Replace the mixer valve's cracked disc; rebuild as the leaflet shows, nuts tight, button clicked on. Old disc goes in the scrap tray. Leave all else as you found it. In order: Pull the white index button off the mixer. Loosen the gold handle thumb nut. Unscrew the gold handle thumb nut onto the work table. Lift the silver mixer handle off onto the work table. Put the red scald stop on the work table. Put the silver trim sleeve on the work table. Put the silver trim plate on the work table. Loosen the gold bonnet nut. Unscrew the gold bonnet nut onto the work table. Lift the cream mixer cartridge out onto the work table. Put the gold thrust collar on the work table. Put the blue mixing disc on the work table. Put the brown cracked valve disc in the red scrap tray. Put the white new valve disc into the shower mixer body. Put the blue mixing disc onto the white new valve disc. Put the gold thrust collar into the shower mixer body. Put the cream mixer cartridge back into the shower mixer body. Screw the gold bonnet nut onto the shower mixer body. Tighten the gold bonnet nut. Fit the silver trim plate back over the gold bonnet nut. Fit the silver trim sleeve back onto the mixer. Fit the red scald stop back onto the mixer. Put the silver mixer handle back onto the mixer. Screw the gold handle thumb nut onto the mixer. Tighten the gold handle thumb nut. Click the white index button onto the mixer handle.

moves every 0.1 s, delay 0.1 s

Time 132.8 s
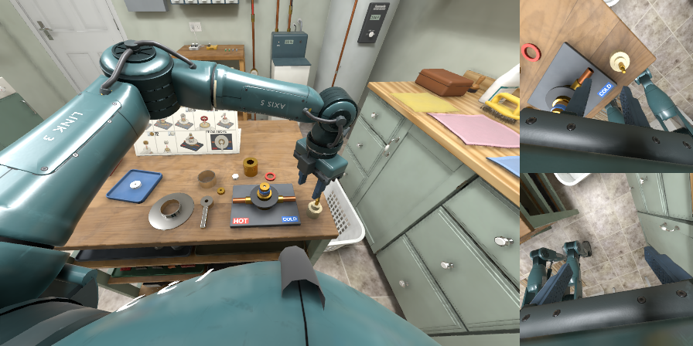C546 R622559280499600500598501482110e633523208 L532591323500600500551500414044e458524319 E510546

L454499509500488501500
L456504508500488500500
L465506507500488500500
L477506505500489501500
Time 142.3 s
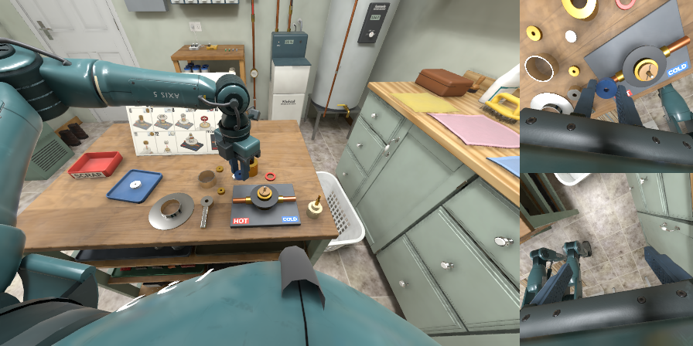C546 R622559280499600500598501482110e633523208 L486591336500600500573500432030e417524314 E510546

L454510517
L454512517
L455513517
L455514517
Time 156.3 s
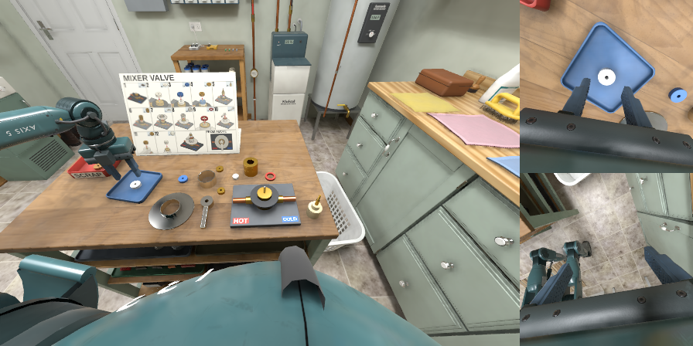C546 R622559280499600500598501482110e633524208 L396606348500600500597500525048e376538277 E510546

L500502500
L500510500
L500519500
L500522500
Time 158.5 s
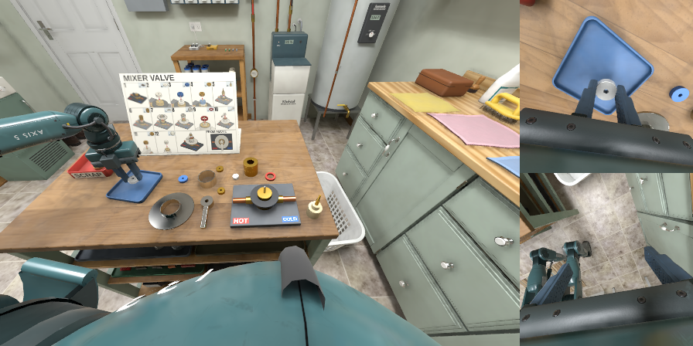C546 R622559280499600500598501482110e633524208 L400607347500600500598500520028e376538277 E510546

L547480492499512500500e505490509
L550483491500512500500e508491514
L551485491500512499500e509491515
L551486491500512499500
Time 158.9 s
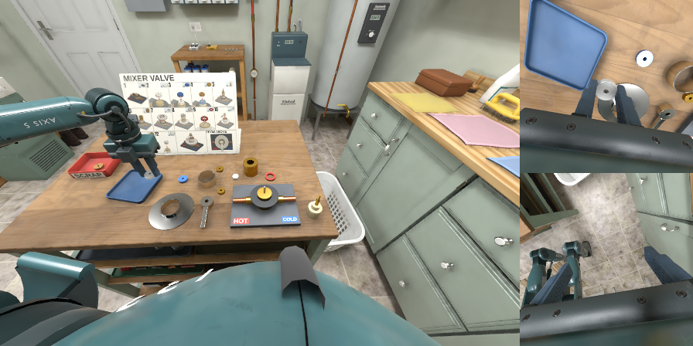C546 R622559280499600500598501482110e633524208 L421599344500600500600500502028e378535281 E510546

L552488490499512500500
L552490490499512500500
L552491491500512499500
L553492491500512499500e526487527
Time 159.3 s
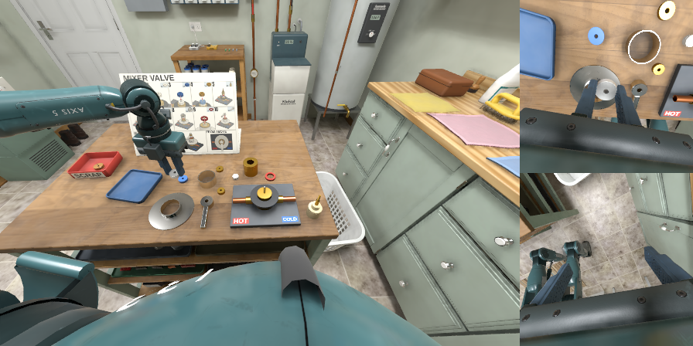C546 R622559280499600500598501482110e633524208 L443594339499600500599500484028e385531291 E510546

L553493491500512500500
L553493491500511500500
L553495491500512499500
L553497490500512499500
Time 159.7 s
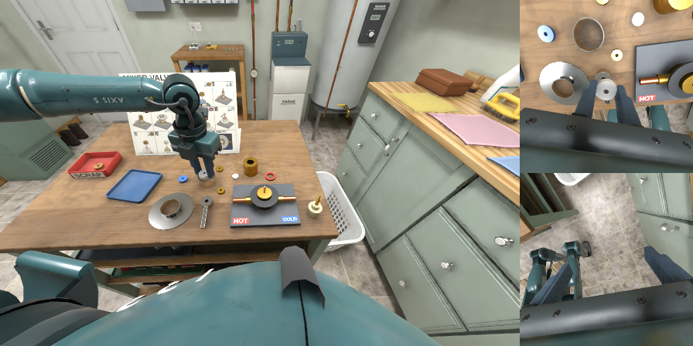C546 R622559280499600500598501482110e633524208 L467591335499600500594501467028e397526303 E510546

L553498490500512499500e541491523
L553499491500512500500
L552500491500512500500
L545502492500512499500
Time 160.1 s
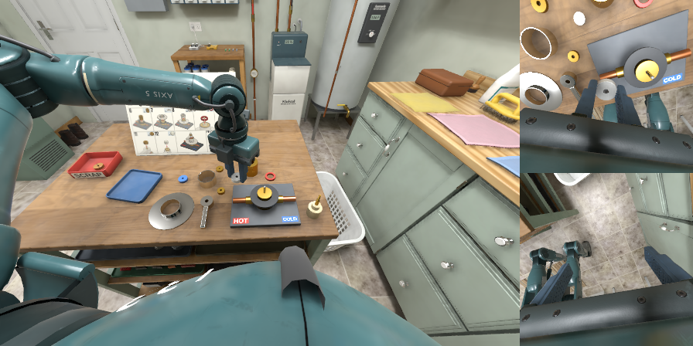C546 R622559280499600500598501482110e633524208 L490590331499600500586500450028e416523313 E510546

L536502494500512499500
L526502496500512499500
L518502497500511499500
L509501499500506500500
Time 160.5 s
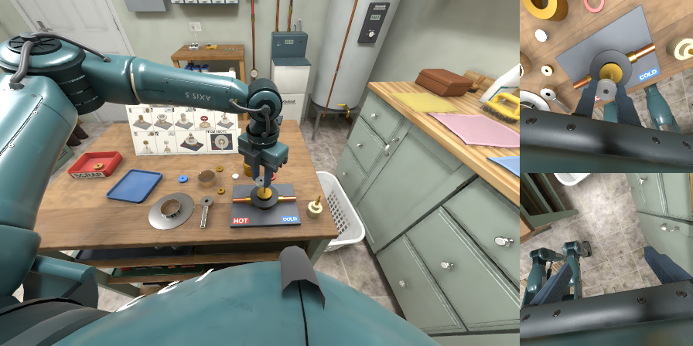C546 R622559280499600500598501482110e633524208 L505591328500600499576500435028e430523318 E510546

L502500500500502500500
L500500500
hold
hold
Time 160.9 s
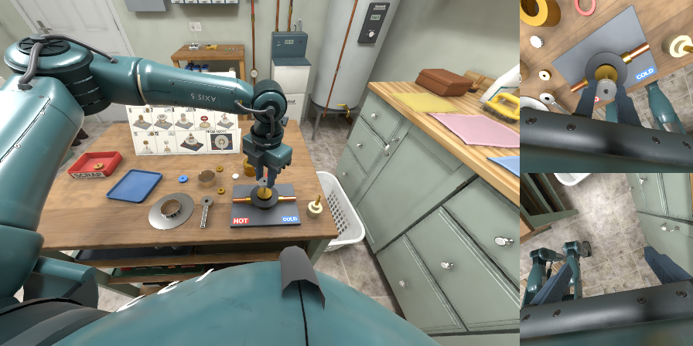C546 R622559280499600500598501482110e633524208 L506591328500600499573499432028e432524319 E510546

L500503501
L500507501501500500500
L500511501
L500512500
L500508500
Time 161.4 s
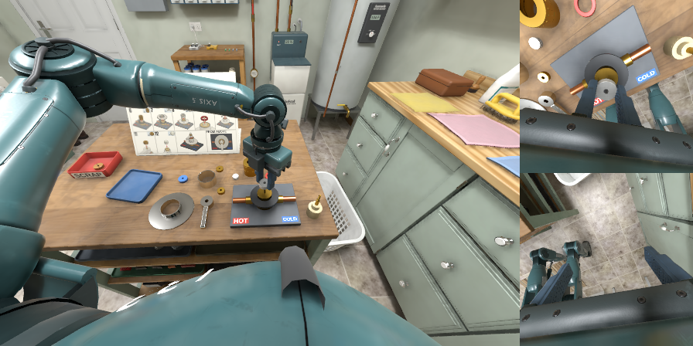C546 R622559280499600500598501482110e633524208 L506594328500600500573500432028e433525319 E510546

hold
hold
L500507500
L500515500
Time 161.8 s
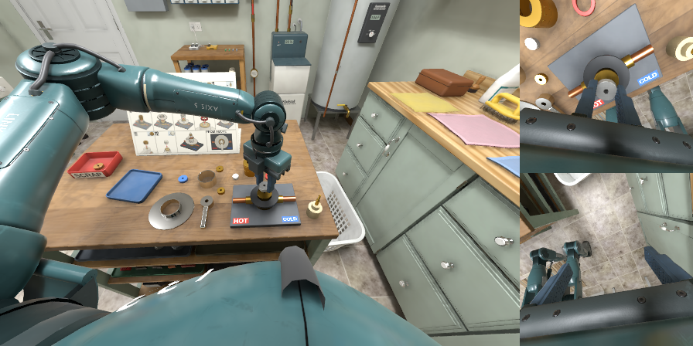C546 R622559280499600500598501482110e633524208 L506596328500600500573500432028e433526319 E510546

L500514500
L500509500
L500504500
hold
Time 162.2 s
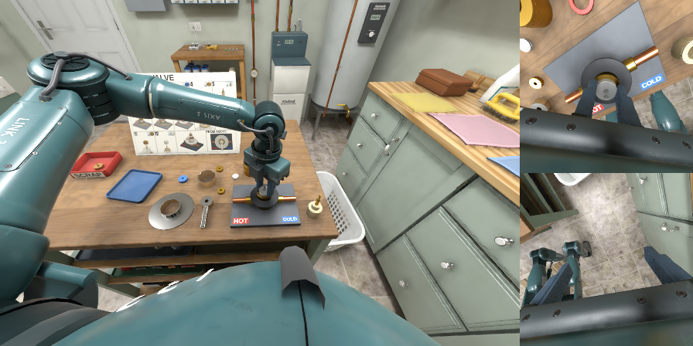C546 R622559280499600500598501482110e633524208 L506601328500600500573500432028e433529320 E510546

L500501500
hold
hold
L500500500
L500500500500500500520
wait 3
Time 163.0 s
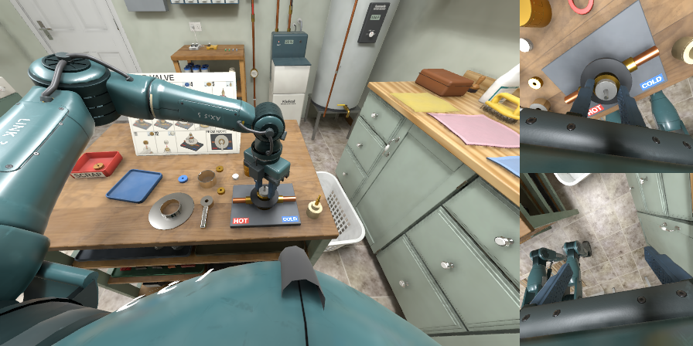C546 R622559280499600500598501482110e633524208 L506601328500600500573500432041e433529320 E510546

hold
hold
L500494500
L498486501
L490473504
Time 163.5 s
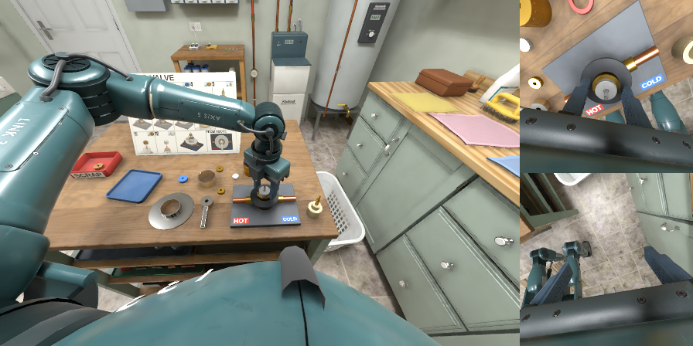C546 R622559280499600500598501482110e633524208 L506600328500600500573500432048e433529320 E510546

L479466508
L465475513e468488489
L453491517e460496486
Re499497499 L448503519e459504485
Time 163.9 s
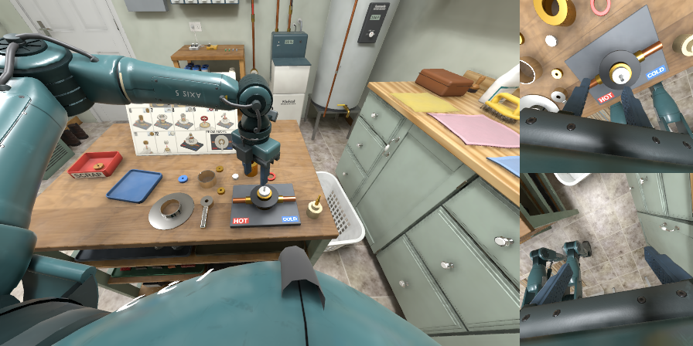C546 R622559280499600500598501482110e633524208 L500590331500600501573500432048e424523316 E510546

L449510519e461509484
L450514519e465512484
L450517519e468512483
L450519519e472511483
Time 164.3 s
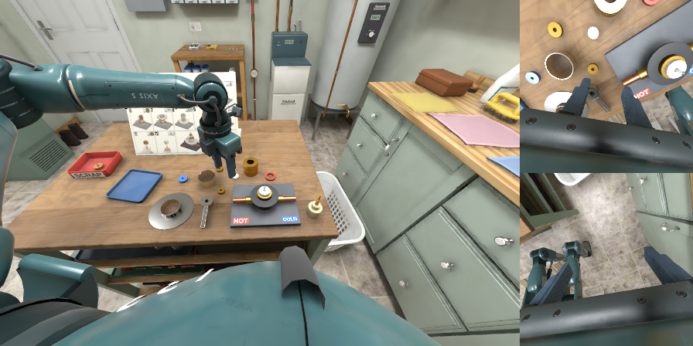C546 R622559280499600500598501482110e633523208 L475592340500600500573500432048e407526309 E510546

L451521518e476511484
L452521518500500500500
L452522518
L455522517
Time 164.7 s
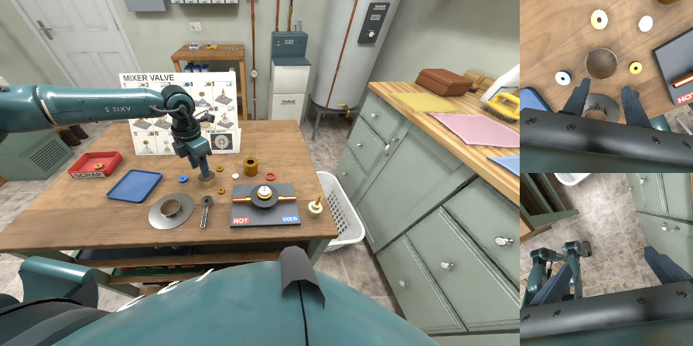C546 R622559280499600500598501482110e633523208 L453601348500600500573500432048e396532302 E510546

L460520515500500500500
L470515511
L482509507
L492504503
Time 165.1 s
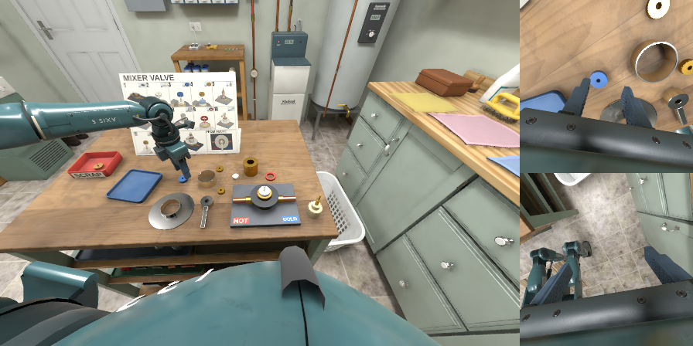C546 R622559280499600500598501482110e633523208 L436609355500600500573499432048e391536298 E510546

hold
L500500500
hold
L500502500
L501512500
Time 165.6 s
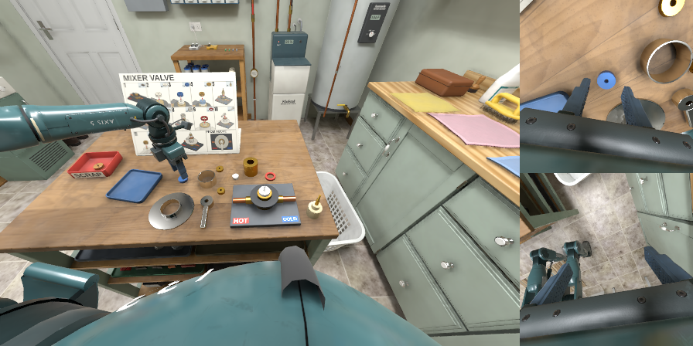C546 R622559280499600500598501482110e633523208 L434610356500600500573500432048e390537298 E510546

L501521500
L500518500
L499509500
hold
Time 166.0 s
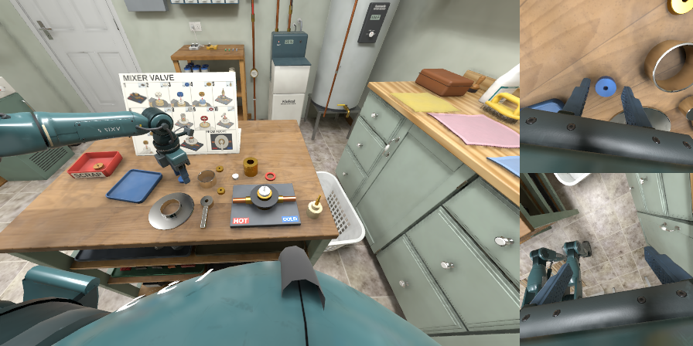C546 R622559280499600500598501482110e633523208 L434617356500600500573500432048e391539298 E510546

hold
L500500500500500500460
L500500500500500500460
L500500500500500500460
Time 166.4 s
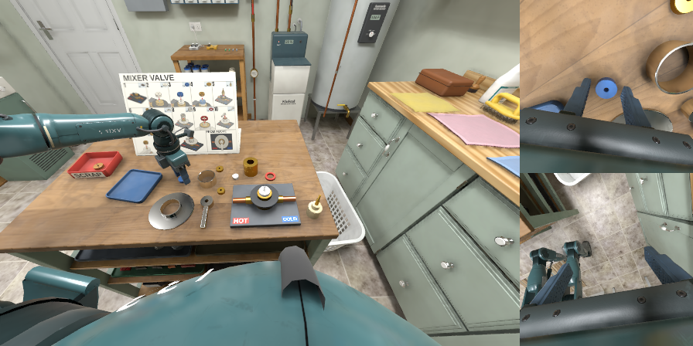C546 R622559280499600500598501482110e633523208 L434617356500600500573500432042e391539299 E510546

L500500500500500500467
hold
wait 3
L500496500
L502491499
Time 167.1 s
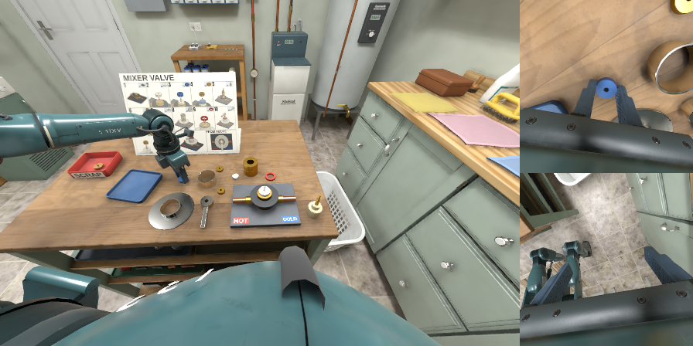C546 R622559280499600500598501482110e633523208 L434617356500600500573500432030e391539299 E510546

L512480496e501488500
L523471492e504485503
L534469488
L541472484
